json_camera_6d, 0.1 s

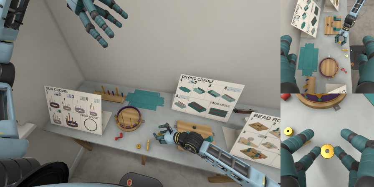R 117 244 629, -53 14 84, 66 -55 51, 43, tips 19 -29 131, 19 30 131, -19 19 134, -19 -19 134. L -76 -195 300, 73 51 45, -19 79 -58, 112, tips 19 66 131, 19 -66 131, -19 -66 131, -19 66 131. Base. Camera 732, 0 -68 -74
{"right": {"position": [0.117, 0.244, 0.629], "rotation": [-0.530, -0.824, -0.199, 0.663, -0.549, 0.509], "gripper": 0.043, "thumb": [0.019, -0.029, 0.131], "index": [0.019, 0.030, 0.131], "middle": [-0.019, 0.019, 0.134], "ring": [-0.019, -0.019, 0.134]}, "left": {"position": [-0.076, -0.195, 0.300], "rotation": [0.653, -0.343, -0.676, -0.187, 0.791, -0.582], "gripper": 0.112, "thumb": [0.019, 0.066, 0.131], "index": [0.019, -0.066, 0.131], "middle": [-0.019, -0.066, 0.131], "ring": [-0.019, 0.066, 0.131]}, "base": [0.000, 0.000, 0.000]}

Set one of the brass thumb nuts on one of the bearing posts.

{"right": {"position": [0.179, 0.250, 0.615], "rotation": [-0.416, -0.899, -0.135, 0.809, -0.434, 0.396], "gripper": 0.042, "thumb": [0.019, -0.029, 0.131], "index": [0.019, 0.029, 0.131], "middle": [-0.019, 0.008, 0.131], "ring": [-0.019, -0.008, 0.131]}, "left": {"position": [-0.076, -0.195, 0.300], "rotation": [0.652, -0.343, -0.676, -0.187, 0.791, -0.582], "gripper": 0.112, "thumb": [0.019, 0.066, 0.131], "index": [0.019, -0.066, 0.131], "middle": [-0.019, -0.066, 0.131], "ring": [-0.019, 0.066, 0.131]}, "base": [0.000, 0.000, 0.000]}
